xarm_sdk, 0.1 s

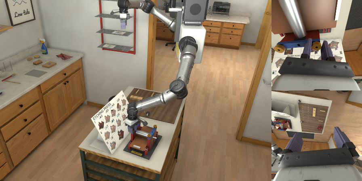R 544 -87 700, 0 0 -100, 0 -100 0, 94. L 425 598 153, 0 1 -100, 63 78 1, 30. Base. Camera 345 1841 1195, 4 -86 -50, -100 -5 1
right.set_servo_cartesian([544.2, -86.5, 699.6, -180.0, 0.0, 0.0])
right.set_gripper_position(850)
left.set_servo_cartesian([424.9, 598.3, 153.4, 179.6, -0.2, 141.2])
left.set_gripper_position(273)
base.move(0.0, 0.0, 0.0)

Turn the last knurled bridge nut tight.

right.set_servo_cartesian([544.2, -86.6, 699.2, -180.0, 0.0, 0.0])
left.set_servo_cartesian([424.8, 598.1, 152.3, 179.5, -0.2, 151.7])
base.move(0.1, 0.1, 0.0)
